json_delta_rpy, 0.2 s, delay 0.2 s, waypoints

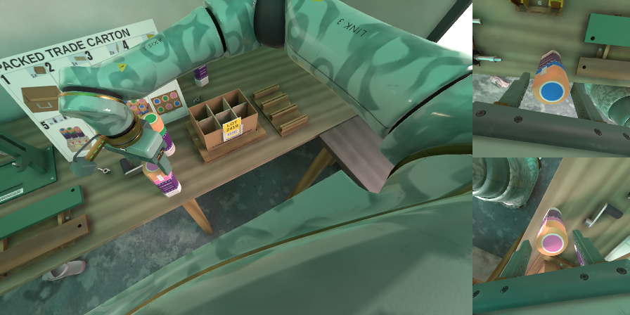R 392 41 167, -3 -2 -100, 72 69 -3, 68. L 408 621 148, -1 0 -100, -13 -99 0, 68. Base. Camera 114 -31 585, 42 -23 -88, -48 -88 0

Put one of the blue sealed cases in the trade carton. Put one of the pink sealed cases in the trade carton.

{"right": {"position": {"x": -0.8, "y": -0.4, "z": -17.7}, "rotation": {"roll": 0.0, "pitch": -0.6, "yaw": -0.8}}, "left": {"position": {"x": -0.3, "y": 0.3, "z": 0.2}, "rotation": {"roll": -0.1, "pitch": -0.2, "yaw": -0.2}}, "base": {"forward": 0.0, "left": -0.3, "turn_left": 0.0}}
